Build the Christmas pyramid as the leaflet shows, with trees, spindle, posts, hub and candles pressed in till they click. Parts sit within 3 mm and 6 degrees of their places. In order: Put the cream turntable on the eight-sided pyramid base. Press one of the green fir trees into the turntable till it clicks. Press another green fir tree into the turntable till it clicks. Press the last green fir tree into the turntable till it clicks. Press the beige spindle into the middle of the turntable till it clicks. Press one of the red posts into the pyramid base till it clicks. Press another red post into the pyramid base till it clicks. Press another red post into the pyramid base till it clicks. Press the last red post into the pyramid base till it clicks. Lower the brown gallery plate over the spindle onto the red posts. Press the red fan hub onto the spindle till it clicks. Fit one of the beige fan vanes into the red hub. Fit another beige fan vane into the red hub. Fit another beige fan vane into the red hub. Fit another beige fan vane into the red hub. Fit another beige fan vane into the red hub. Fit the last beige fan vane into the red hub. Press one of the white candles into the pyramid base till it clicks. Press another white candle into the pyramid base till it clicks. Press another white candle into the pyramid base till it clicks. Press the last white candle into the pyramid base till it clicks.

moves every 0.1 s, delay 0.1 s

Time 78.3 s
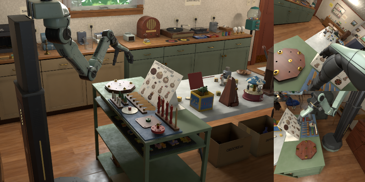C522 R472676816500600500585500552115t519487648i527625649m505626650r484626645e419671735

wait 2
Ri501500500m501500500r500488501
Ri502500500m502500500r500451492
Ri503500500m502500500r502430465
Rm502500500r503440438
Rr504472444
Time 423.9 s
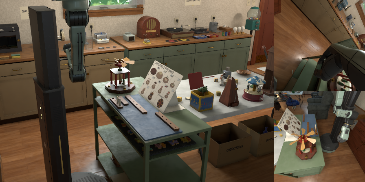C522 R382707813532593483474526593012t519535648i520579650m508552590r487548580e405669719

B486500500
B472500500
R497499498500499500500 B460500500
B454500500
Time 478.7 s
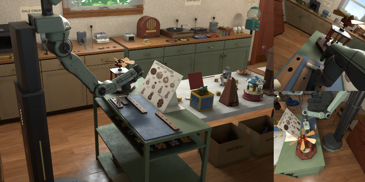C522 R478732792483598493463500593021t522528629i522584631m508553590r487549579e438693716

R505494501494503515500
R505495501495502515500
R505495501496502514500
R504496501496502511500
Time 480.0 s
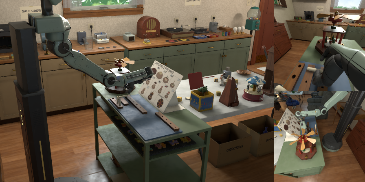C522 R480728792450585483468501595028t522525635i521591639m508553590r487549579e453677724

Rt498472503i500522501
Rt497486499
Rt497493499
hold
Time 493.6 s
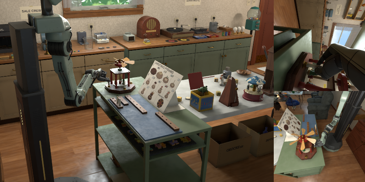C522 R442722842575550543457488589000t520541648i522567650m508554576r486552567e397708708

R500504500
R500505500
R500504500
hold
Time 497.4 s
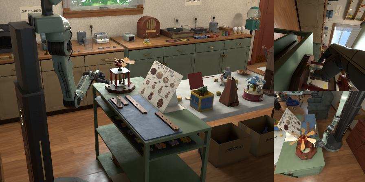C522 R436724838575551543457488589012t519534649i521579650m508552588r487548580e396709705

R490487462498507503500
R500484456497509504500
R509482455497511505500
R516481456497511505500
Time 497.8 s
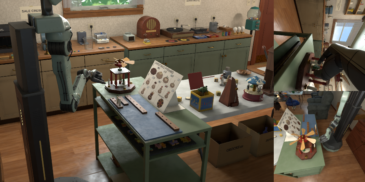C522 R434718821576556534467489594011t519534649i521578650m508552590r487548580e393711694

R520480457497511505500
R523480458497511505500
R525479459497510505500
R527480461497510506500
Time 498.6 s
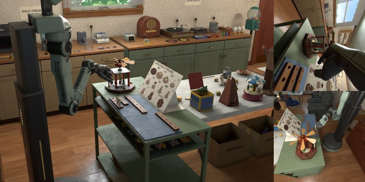C522 R455702785571570508497492600011t519534649i521578650m508552590r487548580e394712686

R534482463498510506500
R535484463498511506500
R535486463498511507500
R536488462499511507500
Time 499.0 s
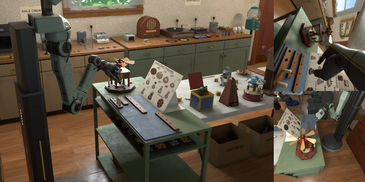C522 R470695768564577497512495599011t519534649i521578650m508552590r487548580e399712690

R536493462499511507500
R535499461499512508500
R534505461499513508500
R528513465500512507500
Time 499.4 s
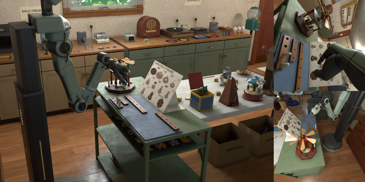C522 R485693751553584486528497596011t519534649i521578650m508552590r487548580e408710693

R521520471500510506500
R512520480500507503500
R505516491500504501500
R501509497
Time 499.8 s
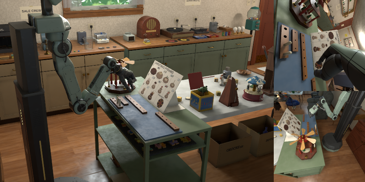C522 R492701740544588481541500591011t519534649i521578650m508552590r487548580e409710690

hold
hold
R500500500
B500500502
B500500507
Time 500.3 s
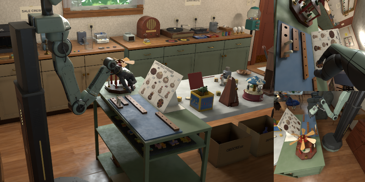C522 R492703740544588480541500591011t519534649i521578650m508552590r487548580e408711689

B500500513
B500500518
B500500524
R500500501 B500500529
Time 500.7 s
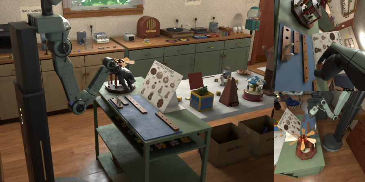C522 R490703744545588482538500592011t519534649i521578650m508552590r487548580e407711690

B500500534
B500500539
B500500544
B500500548
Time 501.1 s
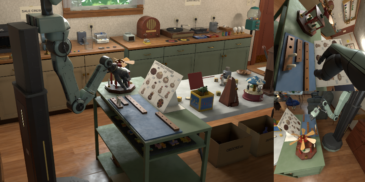C522 R481703756546588486528500596011t519534649i521578650m508552590r487548580e405711693

B500500552
R499500500 B500500555
B500500558
B500500562
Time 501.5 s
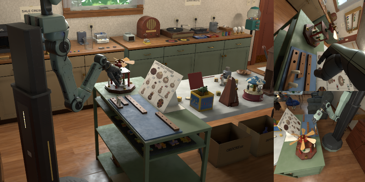C522 R466703771548587494513500599011t519534649i521578650m508552590r487548580e400711698

B500500564
R500500501 B500500566
B500500568
B500500569
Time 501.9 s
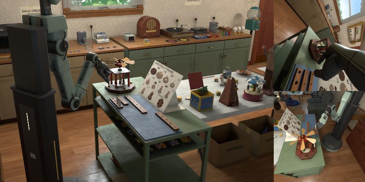C522 R444703787548587503494500600011t519534649i521578650m508552590r487548580e394711702

B500500569
B500500569
B500500569
B500500569
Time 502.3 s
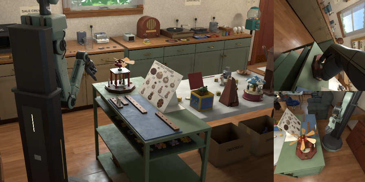C522 R417703800547587513473500596011t519534649i521578650m508552590r487548580e386711706

B500500568
B500500566
B500500563
B500500560
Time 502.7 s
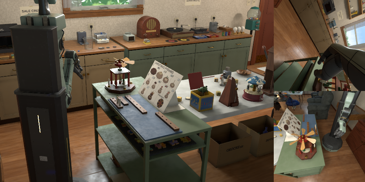C522 R389703806543587523453500588011t519534649i521578650m508552590r487548580e378711707

B500500558
B500500555
B500500551
B500500547
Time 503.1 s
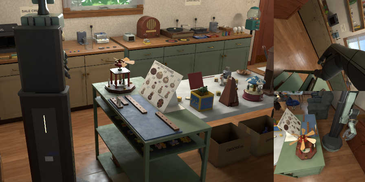C522 R367703806539587529440500580011t519534649i521578650m508552590r487548580e370711707

R501500500 B500500542
B500500537
B500500533
B500500528
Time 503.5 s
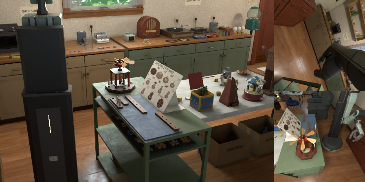C522 R346703804534587535429500570011t519534649i521578650m508552590r487548580e365711707

B500500523
B500500517
R501500500 B500500511
B500500506
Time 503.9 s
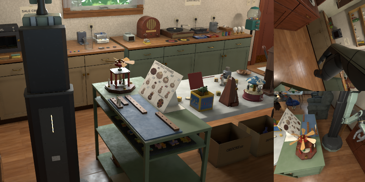C522 R336703801531587537424500565011t519534649i521578650m508552590r487548580e362711706

B502500502
B507500500
B513500499
B519500499
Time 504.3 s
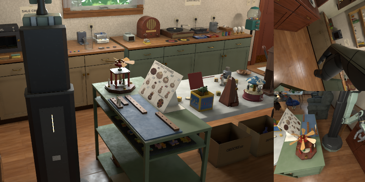C522 R334703801531587537423500564011t519534649i521578650m508552590r487548580e362711707

B526500499
R500500501 B532500500
B538500500
B543500500
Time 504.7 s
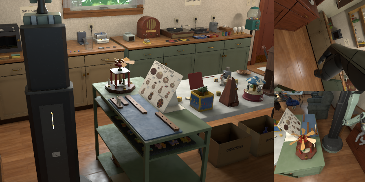C522 R332702812531587537423500564011t519534649i521578650m508552590r487548580e359711717

B547500500
B551500500
B555500500
B559500501
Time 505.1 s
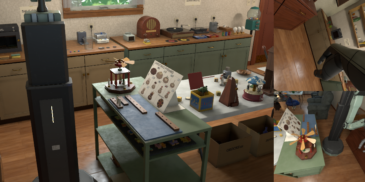C522 R326702832531587537423500564011t519534649i521578650m508552590r487548580e353711737

B561500501
B562500500
B563500500
B564500500
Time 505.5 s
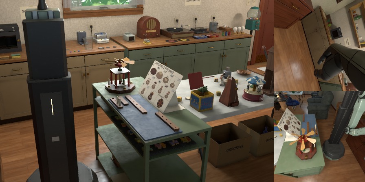C522 R318703858531587537423500564011t519534649i521578650m508552590r487548580e346711763

B564500500
B563500500
B562500500
B559500500
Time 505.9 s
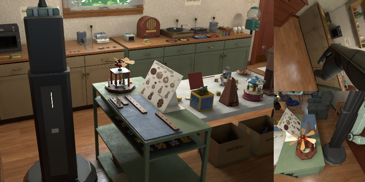C522 R312703881531588537423500564011t519534649i521578650m508552590r487548580e338711790

B556500500
B552500500
B549500500
B544500500
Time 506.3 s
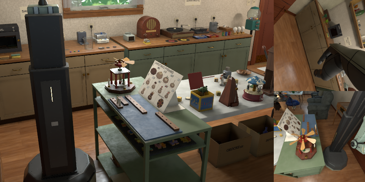C522 R304703909531588537423500564011t519534649i521578650m508552590r487548580e331711814

B539500500
B534500500
B527500500
B521500500
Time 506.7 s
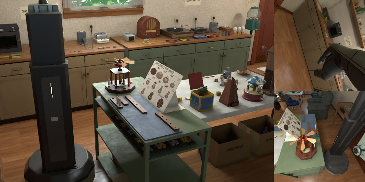C522 R299703926531588537423500564011t519534649i521578650m508552590r487548580e326711831

B515500500
B509500500
hold
B500500495
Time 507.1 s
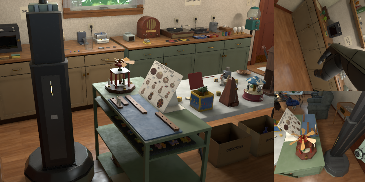C522 R297703933531588537423500564011t519534649i521578650m508552590r487548580e324711837

B500500488
B501500480
B502500474
R501501501 B502500468
